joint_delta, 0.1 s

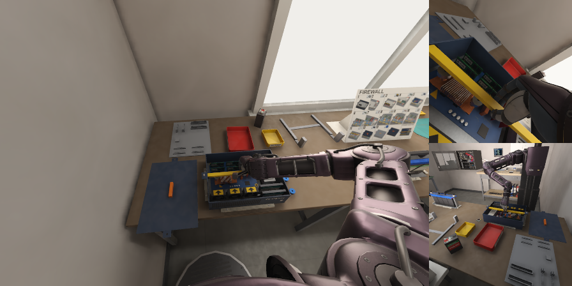R joints 68 60 -106 119 20 -63 90, 444 -217 84, 0 -3 -100, 99 -10 0, 11, tips 12 25 105, 20 49 105, 5 49 106, -9 36 47, -18 35 43. Torso joints 762. Base. Head -12 48. Camera 128 -19 662, 65 -14 -74, -21 -98 0

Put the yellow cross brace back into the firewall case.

R499500500500500499500500t500499500i500501500m500501500r500499500l501499501 B500500500
